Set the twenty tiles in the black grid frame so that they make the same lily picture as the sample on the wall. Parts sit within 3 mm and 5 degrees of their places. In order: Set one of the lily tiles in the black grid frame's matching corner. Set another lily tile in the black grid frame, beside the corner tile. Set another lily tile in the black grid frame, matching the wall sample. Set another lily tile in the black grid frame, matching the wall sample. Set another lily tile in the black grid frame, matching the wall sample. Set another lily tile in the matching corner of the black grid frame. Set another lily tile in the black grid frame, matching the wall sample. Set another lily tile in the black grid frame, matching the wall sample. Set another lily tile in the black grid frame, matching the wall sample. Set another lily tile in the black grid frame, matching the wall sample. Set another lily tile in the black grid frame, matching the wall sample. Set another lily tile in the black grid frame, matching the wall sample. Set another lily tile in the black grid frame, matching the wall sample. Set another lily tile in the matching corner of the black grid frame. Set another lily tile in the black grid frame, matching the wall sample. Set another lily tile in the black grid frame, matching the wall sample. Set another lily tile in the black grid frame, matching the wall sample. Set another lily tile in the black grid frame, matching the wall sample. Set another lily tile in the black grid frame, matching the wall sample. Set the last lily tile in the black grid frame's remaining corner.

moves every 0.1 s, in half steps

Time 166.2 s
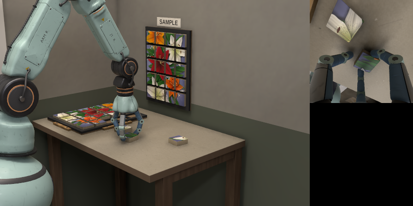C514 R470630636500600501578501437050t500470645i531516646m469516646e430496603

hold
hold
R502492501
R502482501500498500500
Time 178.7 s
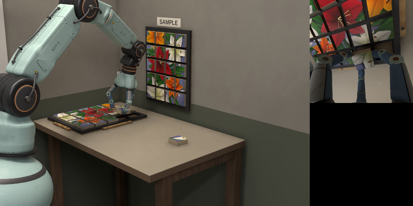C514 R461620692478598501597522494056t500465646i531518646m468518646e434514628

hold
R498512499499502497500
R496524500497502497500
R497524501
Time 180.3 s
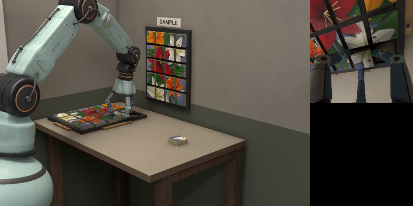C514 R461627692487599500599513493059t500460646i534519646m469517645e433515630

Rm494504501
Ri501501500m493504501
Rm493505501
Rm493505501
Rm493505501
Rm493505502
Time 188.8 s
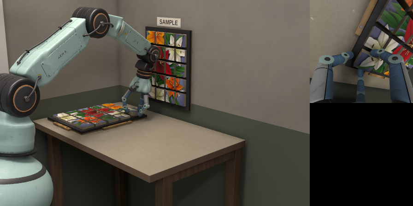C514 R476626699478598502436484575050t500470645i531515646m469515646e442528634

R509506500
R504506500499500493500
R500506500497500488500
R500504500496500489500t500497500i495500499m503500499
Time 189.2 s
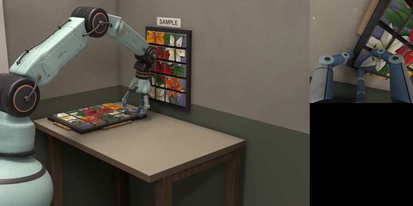C514 R476627699483599501436488576050t500470645i532516646m470516646e442528635

R500502500t500492501i500503500m497503500
Rt500489501i504505500m494504500
Rt500491501i504505500m493505501
Ri504504500m493505501
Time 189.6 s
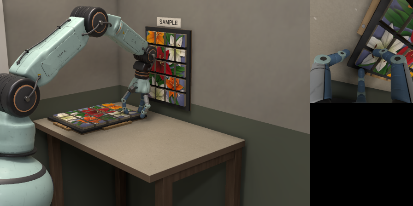C514 R477627699484599501436489576063t500459646i535520646m467519646e441527635

Rm494504501
Ri503502501m494504501
Ri503502501
Rm495502501
hold
Rm496501501
hold
R500502500
R500496500
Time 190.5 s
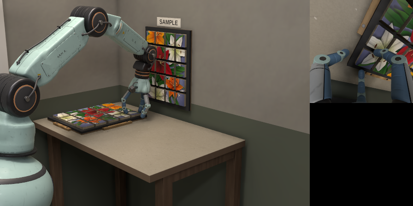C514 R477627699484599501436489576069t500458646i536522647m461522647e441527635

R499486497i503501501m498500501
R501466483501498498500i501500500m502499500
R501450463500498496500t500493500i505502499m497502499
R504444438500500491500t500484500i512507499m489507499
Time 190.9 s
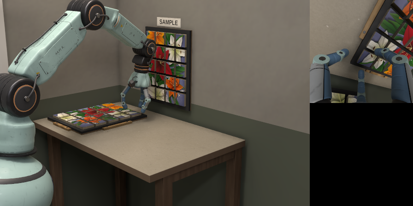C514 R477619694487599501435491575075t500455647i540523647m460523647e439521631

R505444417499500488500t500485500
R504442405499500488500m492505500
R505444408499500488500
R506448415498500490500
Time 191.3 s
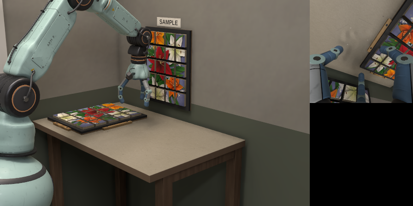C514 R479606674496600501434497575099t500442647i550529646m450529647e432504616

R505456426497502492500
R502472452496500494500
R502486477497500497500
hold
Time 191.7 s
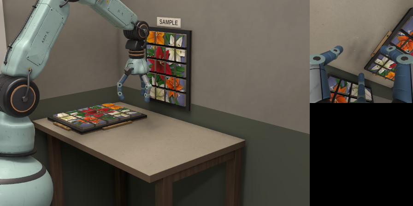C514 R479601665500600500435500576099t500442647i550529646m450529647e428497608

R501498498
hold
hold
hold
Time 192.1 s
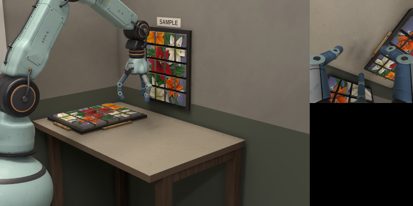C514 R479601665500600500435500576099t500442647i550529646m450529647e427497608

hold
hold
hold
hold
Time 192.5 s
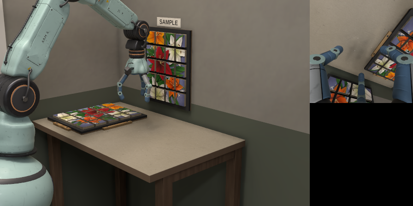C514 R479601665500600500435500576099t500442647i550529646m450529647e427497608

done
